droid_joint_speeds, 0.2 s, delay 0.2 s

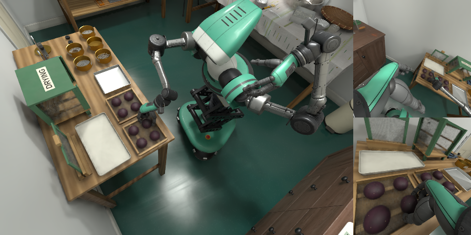R joints 118 6 -94 91 -124 92 -53, 593 107 21, 19 27 -94, 82 -57 0, 37, tips 15 9 124, 15 77 126, 6 45 65, -10 41 58, -22 41 52. L joints 75 116 31 109 -48 110 -74, 244 286 432, 46 -63 -63, -66 -72 24, 96, tips 15 12 123, 21 -106 124, 4 -106 125, -13 -107 122, -28 -104 102. Torso joints 86. Base. Camera 699 576 891, -27 -43 -86, -91 41 8

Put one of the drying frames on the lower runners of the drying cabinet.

[0.06, 0.00, 0.12, -0.02, 0.05, 0.09, -0.09, 0.61, 0.000, 0.018, 0.000, 0.000, 0.000, 0.000, 0.000, -0.001, 0.022, 0.000, -0.005, 0.022, 0.000, -0.005, 0.010, 0.00, 0.02, 0.01, -0.02, 0.01, 0.00, -0.01, 0.00, 0.000, 0.000, 0.000, 0.000, 0.000, 0.000, 0.000, 0.000, 0.000, 0.000, 0.000, 0.000, 0.000, 0.000, 0.000, -0.004, 0.000, 0.000, 0.00]
